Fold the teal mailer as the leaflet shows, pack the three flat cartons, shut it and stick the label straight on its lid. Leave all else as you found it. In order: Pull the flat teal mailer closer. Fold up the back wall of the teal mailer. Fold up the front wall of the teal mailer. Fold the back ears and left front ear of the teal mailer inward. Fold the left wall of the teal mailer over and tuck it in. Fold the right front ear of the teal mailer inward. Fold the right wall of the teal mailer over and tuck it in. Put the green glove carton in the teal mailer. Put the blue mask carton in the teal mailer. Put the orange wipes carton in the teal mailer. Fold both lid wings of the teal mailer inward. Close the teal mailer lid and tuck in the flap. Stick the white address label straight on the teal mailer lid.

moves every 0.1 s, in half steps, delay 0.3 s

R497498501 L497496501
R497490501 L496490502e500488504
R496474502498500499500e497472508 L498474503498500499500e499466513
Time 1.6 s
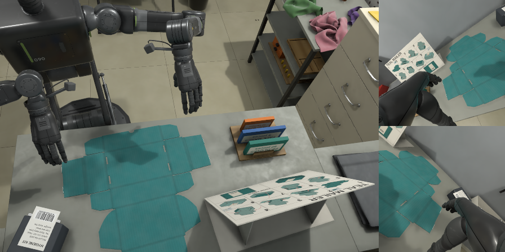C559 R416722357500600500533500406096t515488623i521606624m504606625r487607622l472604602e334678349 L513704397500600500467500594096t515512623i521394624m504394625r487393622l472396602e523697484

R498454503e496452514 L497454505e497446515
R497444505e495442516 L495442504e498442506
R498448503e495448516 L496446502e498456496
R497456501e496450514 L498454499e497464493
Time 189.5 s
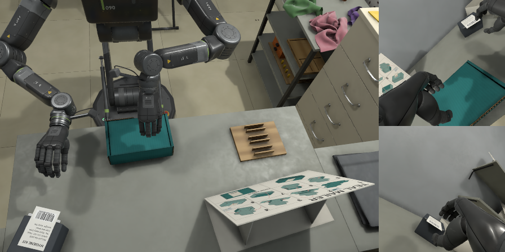C559 R419723333502556417496417444044t515517624i521576625m504576625r488577621l472579609e357712438 L485717375499600506498494600055t515488624i521418626m504418625r488418622l473416609e548680443

R478538438e551500474
R488532449 L502498502
R494514473
R501502496500500500500
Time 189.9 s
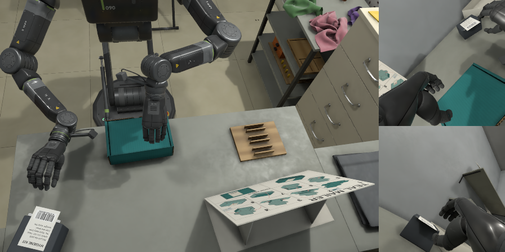C559 R413728323492544411496410456044t515517624i521576625m504576625r488577621l472579609e364716436 L487716371500600507502493600055t515488624i521418626m504418625r488418622l473416609e548679443

hold
hold
hold
hold
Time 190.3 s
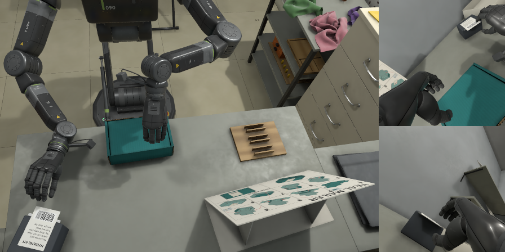C559 R412731318492544410496410456044t515517624i521576625m504576625r488577621l472579609e369715433 L488716371500600507502493600055t515488624i521418626m504418625r488418622l473416609e548678443

R504500487t500505500i500496500m500495500r500495500l500494500 Lt500494500i500506500m500506500r500506500l500505500
R507502473 Lt500489500i500511500m500511500r500511500l500510500
R508504465i500496500m500495500r500495500l500494500 Lt500488500i500512500m500512500r500512500l500511500
R507506467t500504500i500496500m500495500r500496500l500495500 Lt500489500i500513500m500512500r500513500l500511500
R507502469i500496500m500495500r500496500l500495500 Lt500490500i500512500m500512500r500512500l500511500
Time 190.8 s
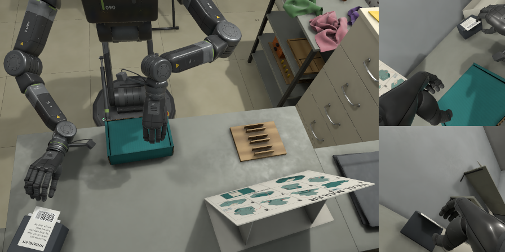C559 R412731316492544410496410457039t515519624i521574625m504574625r488574621l472576609e372714432 L487716371500600507502493600048t515485624i521422626m504422625r488421622l473419609e548679443

R507502473t500504500i500496500m500495500r500496500l500495500 Lt500490500i500507500m500505500r500506499l500510500
R504498476t500504500i500496500m500495500r500496500l500495500 Lt500496500i500505500m500505500r500504499l500505500
R503498480t500504500i500496500m500495500r500496500l500495500 Lt500497500r500502500l500503500
Rt500504500i500496500m500495500r500496500l500495500 Lt500497499i500504499
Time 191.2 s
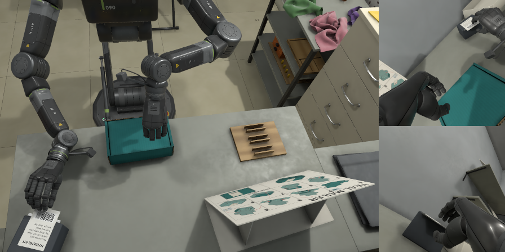C559 R413733309492544410496410456029t515524624i521569625m504567625r488568621l473569609e380712428 L487716371500600507502493600018t515471625i521438626m504437625r488438622l473434609e548679443

R502498498t500504500i500496500m500495500r500496500l500495500 Lt500498500i500500499
Rt500504500i500496500m500495500r500496500l500495500
Rt500504500i500496500m500495500r500496500l500495500
Rt500504500i500496500m500495500r500496500l500495500
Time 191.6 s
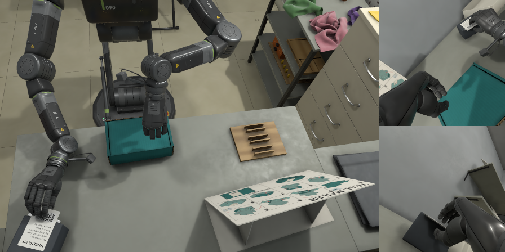C559 R414733305492544410496410456020t515528624i521564625m504562625r488564621l473563609e384711426 L488716371500600507502493600011t515466624i521441626m504440626r488440622l473438609e548678443

Rt500504500i500496500m500500499r500496500l500495500
Rt500504500i500496500r500496500l500496500
R500496502t500505500i500496500m500501499r500496500
R500488502t500505500i500499500r500495500
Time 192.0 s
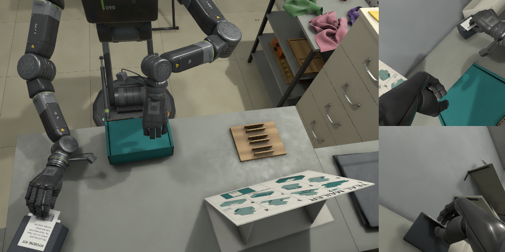C559 R414733305492544410496410457009t515533624i521559625m504557626r488558621l472556609e384711426 L488716371500600507502493600010t515466625i521440625m504441625r488440622l473438609e548678443

R498482500t500505500i500501500
R500476500t499505500r500497500
R500472500t500503499i500497499r500499500
R500462502t501508496i500493498m500498499r500498499
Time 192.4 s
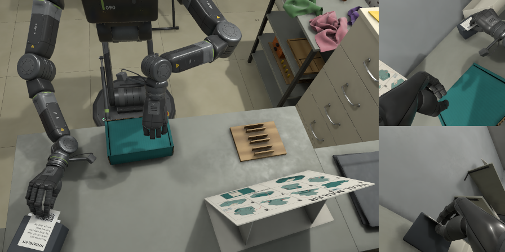C559 R414732305492544410496410456003t516539624i521556625m504558625r488553622l473553609e384711426 L488716371500600507502493600010t515466625i521440625m504441625r488440622l473438609e548679443

R497452506t502512495i500491498m500497499r500497499
R497444518i500493498
R500450536t500509497i499492497e452498510
R512466565496496499500i499492497m500496499e441510525
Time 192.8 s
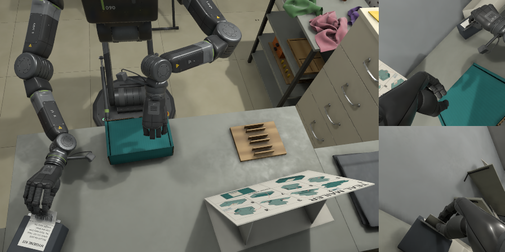C559 R414728305492544411496410456000t515542624i521555625m504557625r487552622l473553609e382710426 L488716371500600507502493600010t515466625i521440625m504441625r488440622l473438609e548679443

R526486589496492499500e442522535
R535496605494490499500r500499500e445528542
R537496607494492499500e453524539
R537498605494490499500e461522538
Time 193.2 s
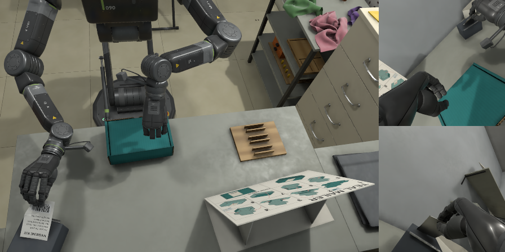C559 R415718314494543410496410457000t515544623i521554625m504556625r487550621l473553609e369711431 L487716371500600507502493600010t515466625i521440625m504441625r488440622l473438609e548679443

R537498605494490499500e468520537
R537498605492490499500e472520534
R539498606492490499500e479520531
R542498604492490499500e485520530
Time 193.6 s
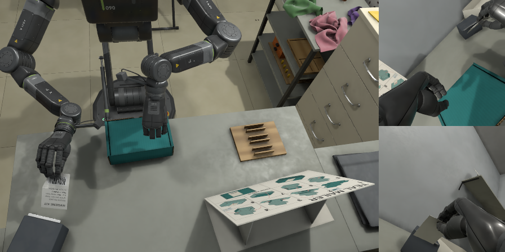C559 R422718335500540408498408460000t515543623i521554625m504556625r487549621l473553609e360716439 L488715371500600507502493600010t515466625i521440625m504441625r488440622l473438609e548678443

R548496603492490497500e492522527
R555498598492488497500
R562498593492486499500
R574496583490486498500
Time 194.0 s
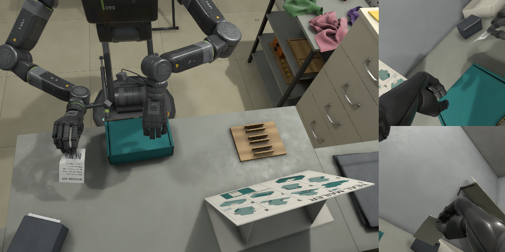C559 R429717353505536407500407464000t515543623i521554625m504556625r487549621l473553609e357719444 L487716371500600507502493600010t515466625i521440625m504441625r488440622l473438609e548679443

R581496574490484498500e538526504
R591496562490482498500e547524496
R595494552488482498500e556522491
R599496549488482496500i499491497m500496498l500499500e564524490
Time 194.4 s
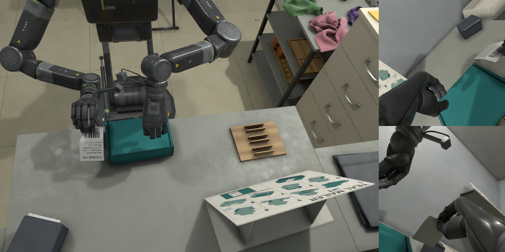C559 R444717373515530406501405470000t515543623i521554625m504556625r487549621l473553609e361726448 L487716371500600507502493600010t515466625i521440625m504441625r488440622l473438609e548679443

R592496544490484496500e560518492
R560496528494488499500
hold
hold
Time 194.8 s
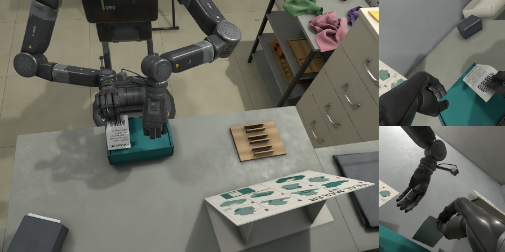C559 R464716384527522406503403478000t515543623i521554625m504555625r487549621l473552609e373730447 L488716371500600507502493600010t515466625i521440625m504441625r488440622l473438609e548679443

hold
hold
R500498502
R502500502500500498500 L498498502
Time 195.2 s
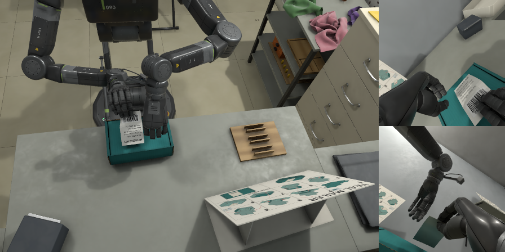C559 R469716386530521407504402479000t515543623i520553626m504555625r487549621l473552609e375730446 L488716371500600507502493600010t515466625i521440625m504441625r488440622l473438609e548679443

R504512501501502494500 L486506502
R506524501501504492500 L470514499
R506530503505504493500 L462520498
R503528507509504495500 L462520498
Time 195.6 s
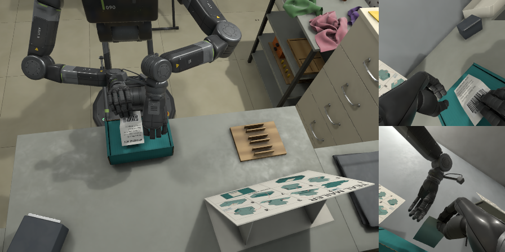C559 R469716386531521407503402479000t515543623i520553626m504555625r487549621l473552609e375730446 L487716371500600507502493600010t515466625i521440625m504441625r488440622l473438609e548679443

R499526508514502498500 L462520500
R499524508520500503500 L462518500
R499520506527500507500 L462518498e472502487
R499518504531500507500 L464520498
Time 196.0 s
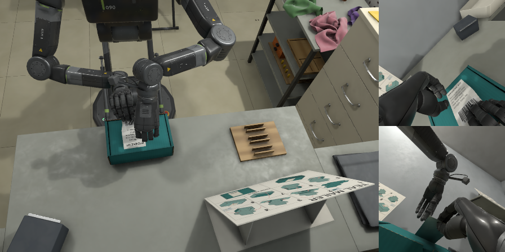C559 R470723386529524407498403475000t515543623i520553626m504555625r487549621l473552609e378733448 L480720370500600507502493600010t515466625i521440625m504441625r488440622l473438609e544680441

R500510502524500504500 L476526500
L492532501
L500532502
L500528502
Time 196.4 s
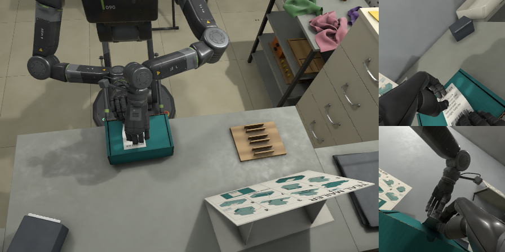C559 R470728387528542414502410456000t515543623i520553626m504555625r487549621l473552609e377734451 L472725370500600507502493600010t515466625i521440625m504441625r488440622l473438609e537682438

L500522502
Rt501509497i500491496r501497499 L502524502
L501530504
L501534504
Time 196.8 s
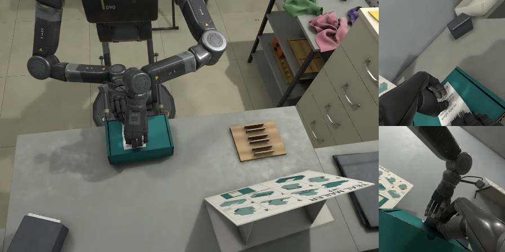C559 R470728387528543414502411455000t515543624i520553625m504555624r487550622l473552609e377735451 L472730370499600507502493600011t515466625i521440625m504441625r488440622l473438609e537685439

Rt501511496i500493497r501496498 L501536504
Li500499501
Lt501497499m500498501
hold
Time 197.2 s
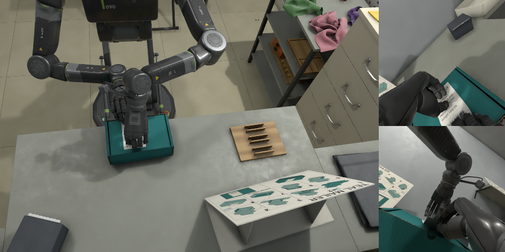C559 R470728387528543414502411455000t515541624i521552625m504554624r487551622l473552609e377734451 L472730369499600506502494600011t515467625i521442625m504442625r488440622l473438609e537686439

hold
R502494502t500506498i499497499m500499500r500498499 Lt501495499i500497502m499497501
Rt499500500i499500500m500499500r500499500 Lm499496501
R502492502t500499500i500501500m500501500r500501500l500501500 Lt501494499
R500490502500500498500t500498500i501502500m500502500r500502500l500502500 Li501494502m500496502
R498492502503500484500t501499500i501503500m500503500r500503500l500503500e500502500
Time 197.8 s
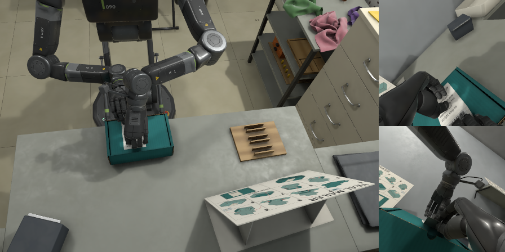C559 R470728387528543414502411455000t515540624i521552625m504554624r487551623l473552609e377734451 L472730369498600505502495600008t515466624i521444625m504442624r488440622l473438609e537686439

R496494501505500470500t501499499i500503500m500504500r500504500l500504500e501506506 L502534511507500497500t500501501i501492503
R494496499506500463500t501496499i500506500m500506500r501508499l498509500 Lt500502501i501491503m500495503
R494498499508500461500t501496499m500504501r500508499l499508500 Lt500503501i501490503
R496500501509500459500t501497499i500505501l500506500 Li501489503
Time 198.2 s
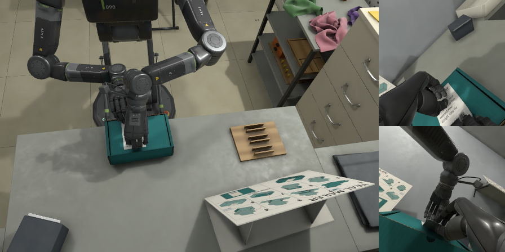C559 R470727387532542415493412454005t515535625i522555625m504557624r487554622l473555609e377735451 L472730369498600504501496600004t515463624i521445624m504442624r488440622l473438609e537686439

R495500503509500459500t501499499 Lt500504500m500495503
R495502507509500459500i499501500 Li501488503
R494502511508500463500t502502499e505512517 Lt499504500i501487503
R495500519504500474500t502503499 Lt499503501
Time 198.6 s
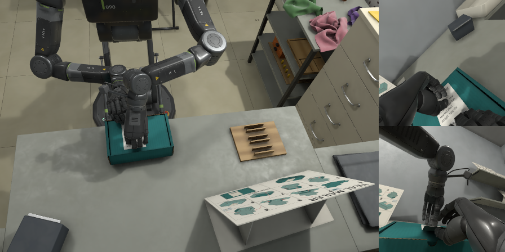C559 R469727387541537417473418450016t514530624i522561625m504561625r487562621l472563609e378737454 L472730369499600504501496600005t515463624i521444625m504441624r488440622l473438609e537686439

R495496528502500490500t503504499m500501500 Li501486504m500494504
R496494538499498508500t503503499m501500500r500498500l500499500 Li501485504
R497494540497498520500t503506499i500498500m500499500r500494500l500494500 Li501484504
R499494530495498517500t503510498i500496499m500497499 Lt499499500m499491504
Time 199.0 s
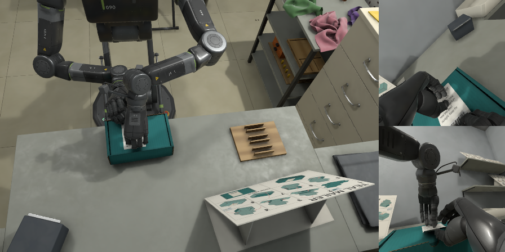C559 R468728388548531418456427447017t513529624i521561625m504561625r487562621l472564609e379739457 L472730369499600505502495600008t515466624i521445624m504442624r488440622l473438609e537686439

Rt504512497i500495498 Lt499497500i501481504
Rt503509498i500497499m500497499 Lt500497500i501480504m499489505
Rt502504499m500499500l500498500 Li501479504m499489505
R498502498502500500500t500493502i500505502m500503501r500505500l500506500 Lt501498499i501479503m500489504
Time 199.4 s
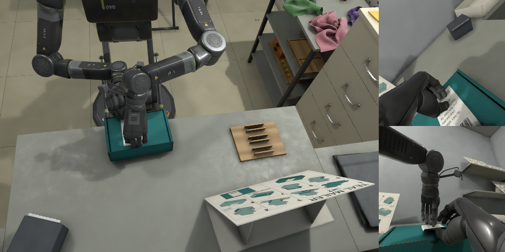C559 R468727394545534417464422449008t513535623i521557624m504559624r487558622l472558609e378740459 L472730370499600505502495600008t514468625i521446624m504444624r488440622l473438609e537686439

Li501479503m500489504
hold
R493500505502500502500t500493500i500506500m500506500r500506500l500507500 Lt500501500i501480504m499489505
R478500523501500506500t500494500 Li501486504m499493504
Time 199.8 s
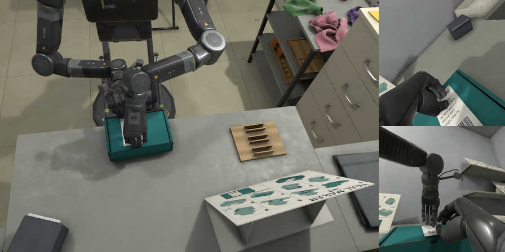C559 R467727395545534418464422448008t515536623i521559625m504559625r487559622l472560609e377740459 L472730370499600505502495600008t515465624i521443624m504442624r488440622l473438609e537686439

R468502525504500515500r500504500e460492510 Lt500498499i500493502m500497502
R468506509508498526500e458484497 Lt501493498i500498501m500499501
R473506492509498534500e464480486 Lt501488496i500500501m500500501
R474510488510498536500e468480487 Lt501487496i500501500
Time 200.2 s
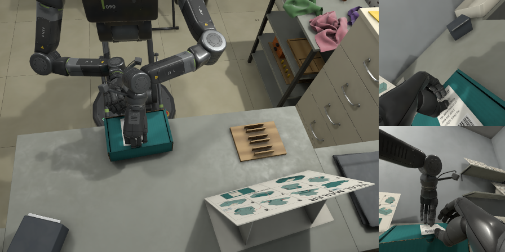C559 R464727399544536418466422448022t515528624i521565625m504566625r487566622l473568609e375740460 L472730370499600505502495600008t515466624i521443624m504442624r488440622l473438609e537686439

R476510488510498538500e470478485 Lt501489496m500499500
R476508488510498538500e472476483 Lt499509503i500496502m500494503
R476508488508498536500e477478482
R476510488508500536500e477478482 Li500495503m500493504r500498500
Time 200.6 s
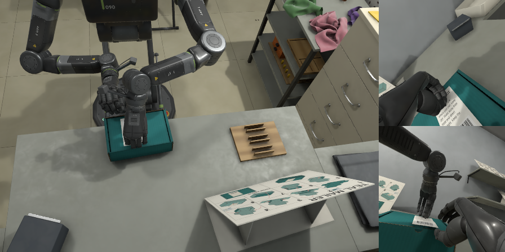C559 R458729398535550421485420442024t515527624i521566625m504566625r487567622l473569609e367736459 L472731369499600505502495600000t516457621i521446622m504446622r488441621l473438609e537686439

R478514486509500534500 Lt499510503i500493503m499492504
R484518487507498530500 Lt499511503i500492504m499491504
R490522488505498521500 Lt499512503i500490504m499490505r500501500
R496526489 Lt500512503i500489505m499490505r500501500
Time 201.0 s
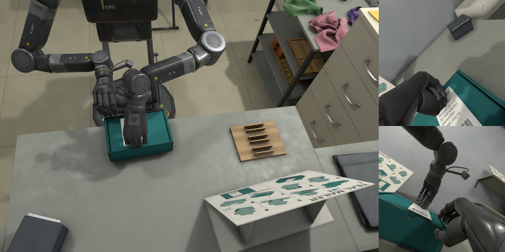C559 R452732396520563425508423437024t515527624i521566625m504566625r487567622l473569609e362731455 L472731369499600505502495600000t515460623i521446623m504445623r488440621l473438609e537686439

R502520490 L506528513512496502500t500509502i501487504m500490505
R503512492 L504520523525492510500i501486504m500490504
R503510494 L502518535532492513500t500497500m500491504
L496516548531494511500t500494499i501492502m500495503
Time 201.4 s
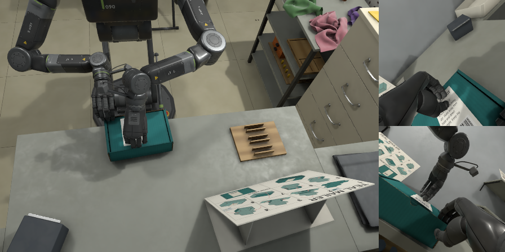C559 R450736394515566426516425436024t515527624i521566625m504567625r487567622l473569609e360730454 L471730370498600506501494600014t515471626i521444625m504441625r488440621l473438609e537686439

R501510496504500501500m500499501 L490520559521496508500m500498502e513508506
Rr501499500 L485524566m500501501
Ri501501500 L486524571i500502499m500502500
Rr501498499 L484524574i500504499m500502500
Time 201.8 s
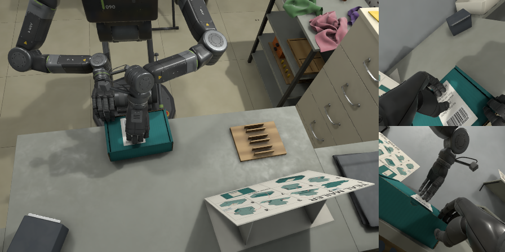C559 R450736394515566426515425436024t515527624i521566625m504567625r487568622l473569609e360730454 L470729378489597520497480598020t515467625i521431628m504434628r488440621l473438609e538686439

Rm500498500 L495526568i500508499
L513522555i499509498m500502499
Rm500497500r500497500 L530518529i499507498m500501500
L537516498i499506498m500501500
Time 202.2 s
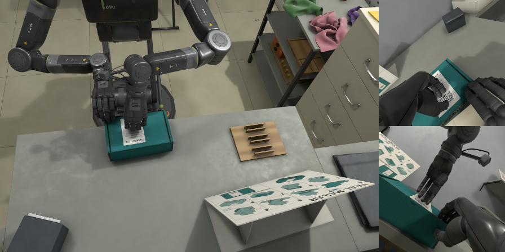C559 R450736394515566426516425436025t515527624i522567625m504568625r488568622l473569609e360730454 L468729389488597520497479598016t515466625i522434627m504437627r488440621l473438609e541687441

Ri499499500 L534510467506500499500i500502499
Ri499499501 L529508446i500499500m499496502
Rm499496500 L521504436i500497501m499493503
Rr500497499 L519504434i500495502m499491504
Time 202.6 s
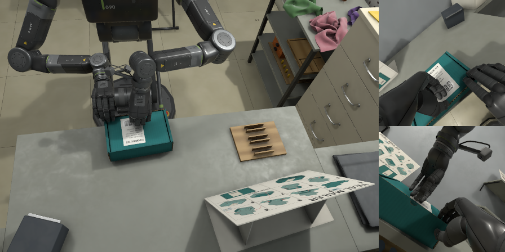C559 R450736394515566426516425436025t515527624i522567625m504568626r488568622l473569609e360730454 L473731392489597522497477597006t515466625i521445624m504445624r488441621l473438609e546689444

Rm500496499 L519504434i501494502m499490504e480488487
Ri500499499r500497499 L519506436i501494502m499490504e478488486
L505506442i501493502m500490504r499498501
Rm500495498 L481506456i501493502m500489504
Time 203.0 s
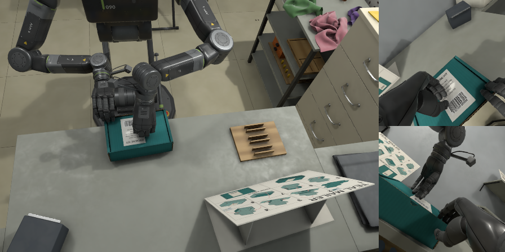C559 R450736394515566426516425436025t515527624i521567626m503567626r488567622l473569609e360730454 L477730379489596524497476597006t515466625i521445624m504445624r488442621l473438609e542687441

L459508469i500492502m500489504r500498501
L443510478m500489504
L446510497i500493502
L459512528m500490504
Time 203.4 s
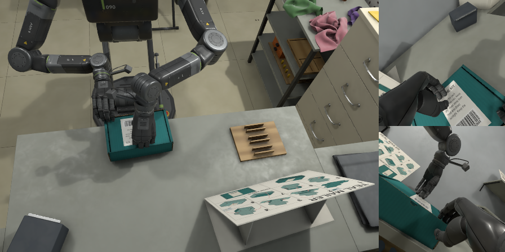C559 R450736394514566426516425436024t515527624i521566625m503567626r487567621l473569609e360730454 L474730370489597524497476597009t515466625i521442625m504442624r487441621l473438609e535685438

L473514552
Rm501495499 L479516565r500501500
Rm501495499r500498500 L483518568i501499500e524512512
L484520570i501500500m500496503
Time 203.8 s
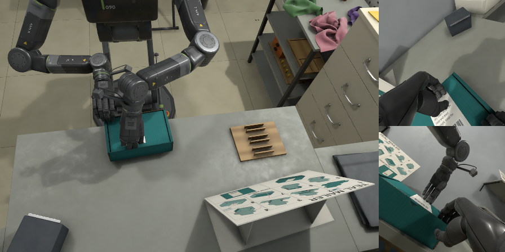C559 R450736394514566426516425436024t515527624i521566625m503567625r487567621l473569609e360730454 L466729373489597522497477597014t515466625i521437626m504437626r488439622l473438609e531685436

Ri501499500 L485518568i500502500m499496504
L484518570i500503500
L489518557i499503499m500497503
L494516534
